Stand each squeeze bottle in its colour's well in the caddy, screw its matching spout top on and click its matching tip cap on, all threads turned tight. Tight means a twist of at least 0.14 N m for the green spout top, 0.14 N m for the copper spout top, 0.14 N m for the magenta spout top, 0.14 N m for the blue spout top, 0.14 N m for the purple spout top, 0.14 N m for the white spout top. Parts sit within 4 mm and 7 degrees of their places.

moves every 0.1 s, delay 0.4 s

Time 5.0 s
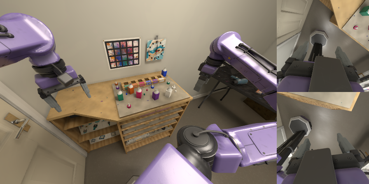C541 R586583356500600500574500567094e610557281 L436568313500600500574500567094e426518230 E458542

hold
B500500497
B500500488
B500500475
R501500499 B500500461
R502500499 B500500450
R503500499 B500500440
L502500500 B500500433
L501500500 B500500426
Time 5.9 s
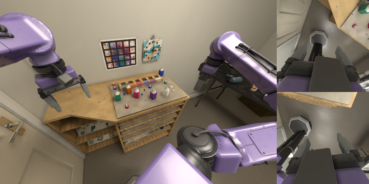C541 R586583356500600500574500567094e609557283 L436568313500600500574500567094e426518229 E458542

B500500422
B500500419
R501500499 B500500418
B500500420
B500500424
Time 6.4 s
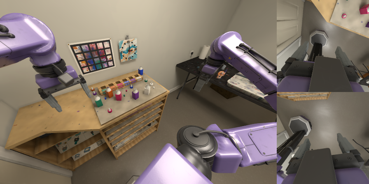C541 R586583356500600500574500567094e608557284 L436568314500600500574500567094e426518228 E458542

B500500430
B500500437
B500500447
R498500500 B500500458
B500500469
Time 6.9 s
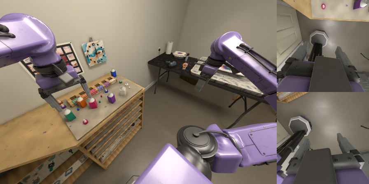C541 R586583356500600500574500567094e608557283 L436568314500600500574500567094e426518228 E458542

L498500499 B500500482
R498499501 B502500493
R498499501 B510500500
L498500500 B524500501
B538500501
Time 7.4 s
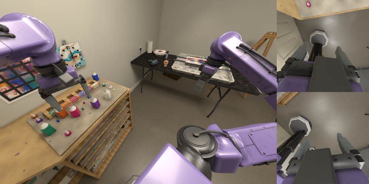C541 R586583356500600500574500567094e609557282 L436568314500600500574500567094e426518230 E458542

R495501505 B550500500
B558500500
B564500500
B565500500
B563500500
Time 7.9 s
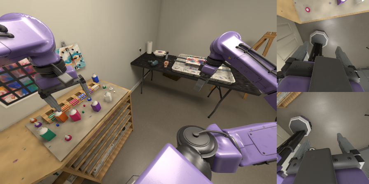C541 R586582357500600500574500567094e610557281 L436568314500600501574500567094e427518229 E458542

B557500500
B549500500
B538500500
B524500500
hold
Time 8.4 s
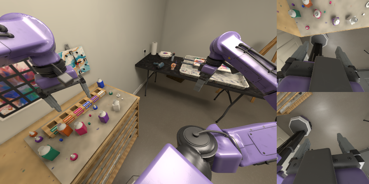C541 R586583356500600500574500567094e612556279 L436568313500600500574500567094e428518228 E458542

B501500507
B499500518
B500500531
R496500502 L496501501 B500500543
B500500554
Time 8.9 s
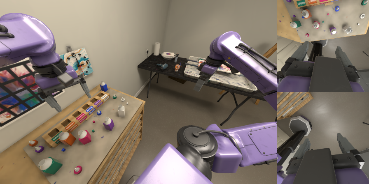C541 R586583356500600499574500567094e610556280 L436569313500600500574500567094e427518229 E458542

R497500501 B500500563
L500499497 B500500570
L500499497 B500500576
R499500500 L499500499 B500500580
R498500501 B500500582
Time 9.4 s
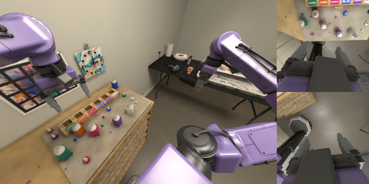C541 R586583356500600500574500567094e611556278 L436569313500600500574500567094e426518231 E458542

B500500582
B500500580
B500500576
B500500570
B500500562
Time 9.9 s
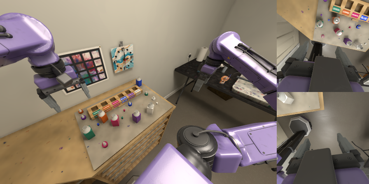C541 R585583357500600500574500567094e611556278 L436568313500600500574500567094e426518232 E458542

R501500500 B500500553
B500500543
R502500499 L501500500 B500500531
B500500518
hold
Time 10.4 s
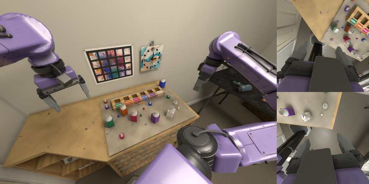C541 R585583357500600500574500567094e611556280 L436568313500600500574500567094e426518231 E458542

R502500499 L502500501
hold
hold
hold
hold
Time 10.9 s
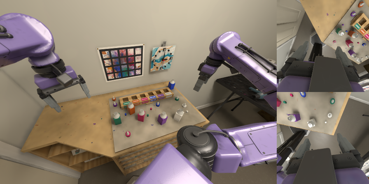C541 R585583357500600500574500567094e610556282 L436568313500600500574500567094e426518230 E458542

E497502
E482512
E464523
E456529
E465523
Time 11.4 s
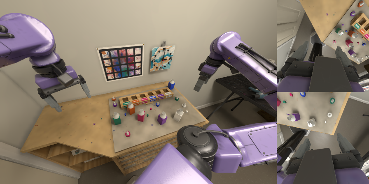C541 R586583356500600500574500567094e610557281 L436568313500600500574500567094e426518230 E458542

hold
hold
hold
hold
hold
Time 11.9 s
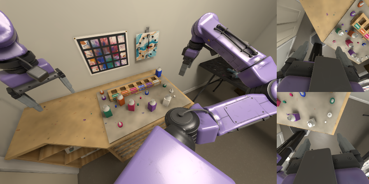C547 R565581370500600500563500578094e600555300 L424567304500600500563500578094e427516220 E449548

hold
L496500484
L491500467
L486499448
L483499437e485489439
L481499432e483494434
L481500431e474504432
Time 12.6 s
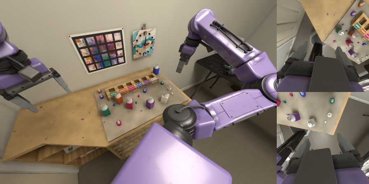C548 R562581371500600500562500579094e599554301 L422567300500600500561500579094e427516218 E448548

L481501431e467516432
L482501431e462527433
L481500430e462537435
L481500431e466542439
L482500437e473543447
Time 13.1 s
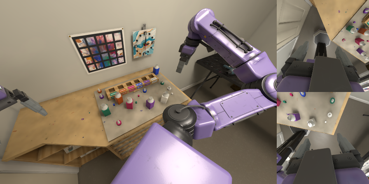C548 R562581371500600500562500579094e599554302 L415566276500600501561499579094e421512194 E448548

L485500447e483537456
L490500466
L495500483
hold
hold
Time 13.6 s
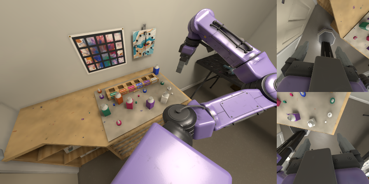C548 R562581371500600500562500579094e599554302 L408567248500600501562499579094e407526168 E448548

hold
hold
hold
hold
L499499499
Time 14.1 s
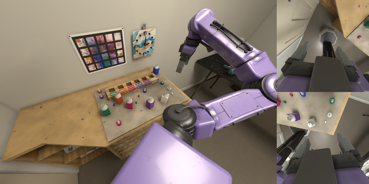C548 R562581371500600500562500579094e599554301 L406566242500600500562500579094e404532160 E448548

hold
hold
hold
hold
R499502500500501500500
R495509503499504501500e501507506
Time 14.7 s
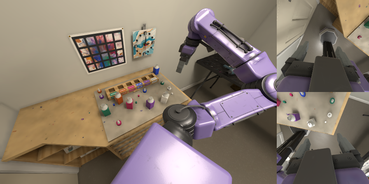C548 R562581371500600500562500579094e599554301 L406566241500600500561500579094e405532160 E448548

R487521507498509501500e501518516
R475534512497516502500e499530528
R461542516497521501500e494539540
R449543518499523500500e489542545
R443537517501522498500e484536546
R445527513503519498500e481529542
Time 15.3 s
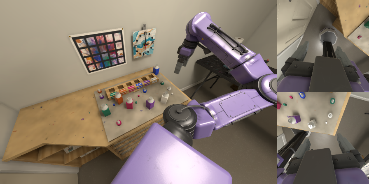C548 R560585372499600499566502575094e599557303 L406567242500600500561500579094e404532160 E448548

R456516508503515498500e483521533
R473507504e489512519
R487502502
R497501501501502500500
R500500500
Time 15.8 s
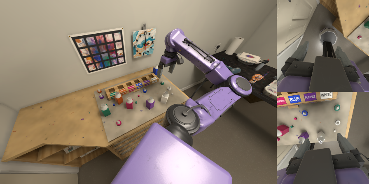C548 R540600379500600498585501552094e595571320 L406566241500600500561500579094e405532160 E448548

hold
hold
R504502491500510501500
R509507482500522501464
R516517471500536500500
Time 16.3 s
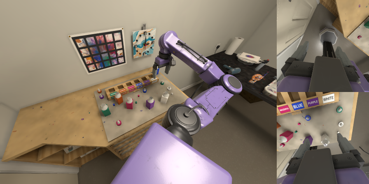C548 R535601380500600500588500547094e592574325 L406566241500600500561500579094e404532160 E448548

R520526464500545500500
R521533460500551500500e521501451
R520536460499552501500
R517533466499546501500
R514527473499537501500
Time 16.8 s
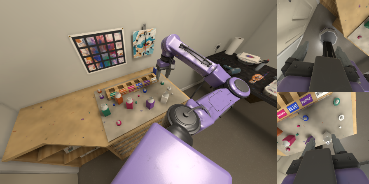C548 R538604374500600500597500523058e595574319 L406566241500600500561500579094e405532160 E448548

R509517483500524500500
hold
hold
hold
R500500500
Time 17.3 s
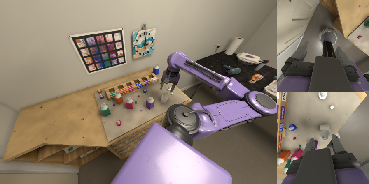C548 R546617360499600500591501459058e603574300 L406567241500600500561500579094e404532160 E448548

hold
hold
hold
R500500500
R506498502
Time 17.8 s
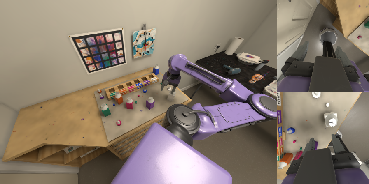C548 R547619358500600500588500453058e603574297 L406567241500600500561500579094e405532160 E448548

R519493508500499500500
R532492513500498500500
R539499516e502509490
R536506514500498500500e500514493
R524508509
hold
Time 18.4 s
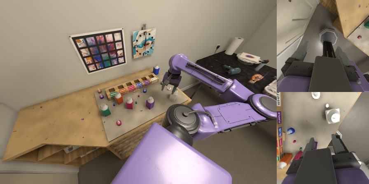C548 R548618359500600500588500453058e604574296 L406567241500600500561500579094e405532160 E448548

hold
hold
hold
R508499504
R515499507
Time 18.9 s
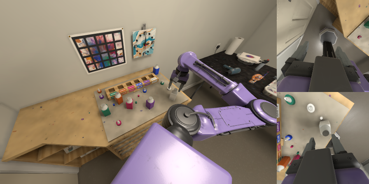C548 R560619364499600500590501455058e604577293 L406566241500600500561500579094e404532160 E448548

R515499507
R509500504500499500500
hold
hold
hold
